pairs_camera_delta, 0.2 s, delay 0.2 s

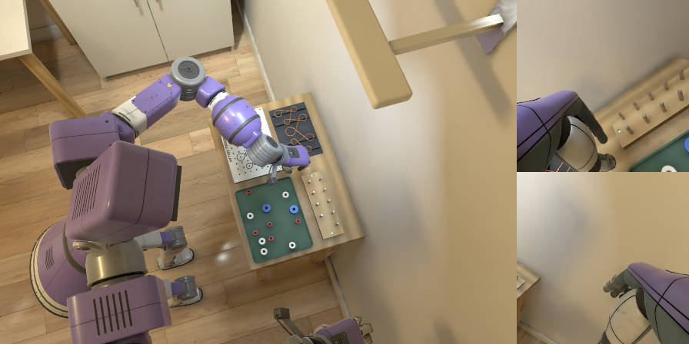R 156 332 833, 0 33 94, 96 -26 9, 96, tips 15 -12 123, 21 106 124, 4 106 125, -13 107 122. L 117 -8 1273, -1 33 94, -96 26 -10, 8, tips 15 -30 125, 16 -63 125, 6 -44 74, -10 -40 66. Base. Camera 1298, 0 -33 -94

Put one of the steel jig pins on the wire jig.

R: position x=+0 y=+0 z=+0 rotation rx=+0.1 ry=+0.0 rz=+0.0 | L: position x=+52 y=+32 z=+36 rotation rx=+0.0 ry=+0.4 rz=-0.1 grip=+1 thumb thumb_x=+0 thumb_y=+0 thumb_z=+0 index index_x=-1 index_y=-1 index_z=+0 middle middle_x=+0 middle_y=+0 middle_z=+0 ring ring_x=+0 ring_y=+0 ring_z=+0
